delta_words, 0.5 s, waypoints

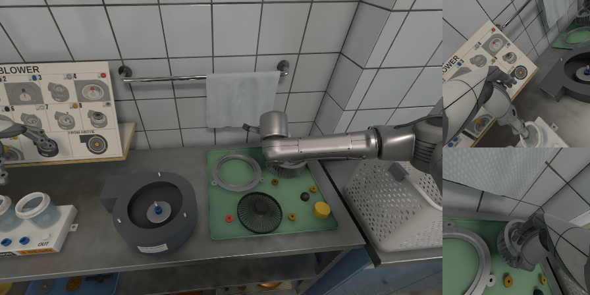R 194 561 555, 0 100 -1, 58 1 82, 36, tips 14 25 134, 25 77 135, 7 77 135, -11 43 71. L -480 384 353, 0 100 1, -26 1 -97, 104, tips 9 10 133, 25 -112 135, 6 -113 135, -11 -113 131. Base. Camera 662, 0 69 73, 100 0 0

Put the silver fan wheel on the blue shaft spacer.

R right 74 down 3 away 38 cw 18 open 1t500500500m500500500r500500500 L right 0 B500500500
